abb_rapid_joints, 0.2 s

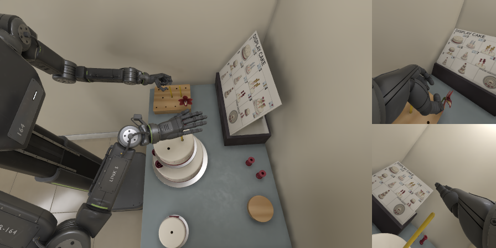R joints 44 31 -67 109 -7 -57 71, 573 -23 379, 50 20 -84, 83 16 53, 25, tips 46 87 63, 23 121 81, 4 128 86, -15 122 82, -34 103 71. L joints -14 23 -1 98 -2 -23 94, 495 309 209, 65 -48 -58, -60 -80 0, 13, tips 14 -21 90, 14 -57 92, 5 -37 62, -8 -34 55, -18 -33 50. Torso joints 927. Base. Camera 596 -308 953, -3 46 -89, 100 -7 -7
T_ROB_R: MoveAbsJ [44.2,31.0,-67.3,108.6,-7.5,-57.5,71.5], vmax, fine, tool0;
T_ROB_R: g_MoveTo 24.7;
T_ROB_R: Set_thumb [46.2,87.2,62.9];
T_ROB_R: Set_index [22.6,120.5,81.2];
T_ROB_R: Set_middle [3.8,128.5,85.8];
T_ROB_R: Set_ring [-14.8,121.8,81.8];
T_ROB_R: Set_little [-33.6,103.4,71.4];
T_ROB_L: MoveAbsJ [-14.1,22.8,-0.9,98.1,-1.7,-23.1,93.6], vmax, fine, tool0;
T_ROB_L: g_MoveTo 13.2;
T_ROB_L: Set_thumb [14.3,-21.2,90.1];
T_ROB_L: Set_index [14.4,-57.5,91.6];
T_ROB_L: Set_middle [5.3,-36.5,62.1];
T_ROB_L: Set_ring [-8.1,-33.9,55.1];
T_ROB_L: Set_little [-17.7,-32.5,49.6];
Set_torso [926.6];
Set_base [0.0,0.0,0.0];

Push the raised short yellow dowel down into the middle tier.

T_ROB_R: MoveAbsJ [43.6,28.5,-70.6,103.2,-12.9,-52.4,70.4], vmax, fine, tool0;
T_ROB_R: g_MoveTo 24.6;
T_ROB_R: Set_thumb [46.1,87.5,63.0];
T_ROB_R: Set_index [22.4,120.9,80.8];
T_ROB_R: Set_ring [-14.4,122.1,81.5];
T_ROB_R: Set_little [-33.3,102.7,71.8];
T_ROB_L: MoveAbsJ [-12.1,18.7,4.2,87.3,-5.4,-16.3,94.6], vmax, fine, tool0;
T_ROB_L: g_MoveTo 13.3;
T_ROB_L: Set_thumb [14.7,-20.9,90.8];
T_ROB_L: Set_index [13.6,-57.6,91.4];
T_ROB_L: Set_middle [5.4,-36.6,61.3];
T_ROB_L: Set_ring [-8.2,-33.8,54.6];
T_ROB_L: Set_little [-17.1,-33.0,48.8];
Set_torso [927.9];
Set_base [-0.1,0.2,0.0];
